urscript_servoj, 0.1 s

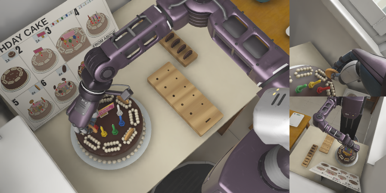R joints 96 13 -105 94 113 -41 -28, 427 136 203, -1 2 -100, -13 99 2, 3, tips 13 31 105, 21 46 105, 6 46 105, -9 35 48, -18 34 44. Torso joints 652. Base. Camera 140 213 991, 28 -28 -92, -72 -70 -1
servoj([1.6824, 0.2300, -1.8332, 1.6370, 1.9672, -0.7147, -0.4823])
rq_move(247)
set_thumb([0.013, 0.031, 0.105])
set_index([0.021, 0.046, 0.105])
set_middle([0.006, 0.046, 0.105])
set_ring([-0.009, 0.035, 0.048])
set_little([-0.018, 0.034, 0.044])
set_torso([0.652])
set_base([0.000, 0.000, 0.0000])

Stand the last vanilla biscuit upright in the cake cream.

servoj([1.6034, 0.1647, -1.8517, 1.5779, 1.9266, -0.6839, -0.5260])
rq_move(255)
set_thumb([0.014, 0.039, 0.101])
set_index([0.019, 0.041, 0.104])
set_middle([0.005, 0.042, 0.104])
set_ring([-0.009, 0.035, 0.049])
set_base([0.000, 0.000, 0.0002])
